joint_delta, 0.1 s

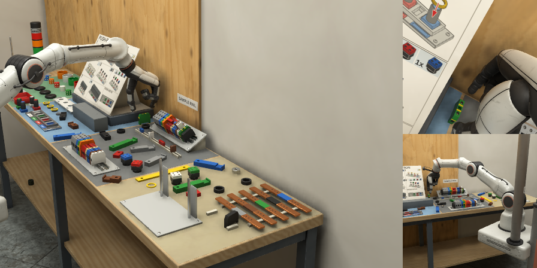R joints 0 58 37 -26 56 16, 941 -5 864, 5 12 -99, 92 -40 0, 41, tips 21 23 177, 21 109 178, 9 61 105, -14 57 94, -30 55 85. Torso joints 379. Base. Camera -709 -1437 1532, 77 53 -34, 57 -82 0

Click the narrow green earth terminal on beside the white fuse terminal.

R502501518515473502499t500500500i500500500m500500500r500501499l500500500 B500500500
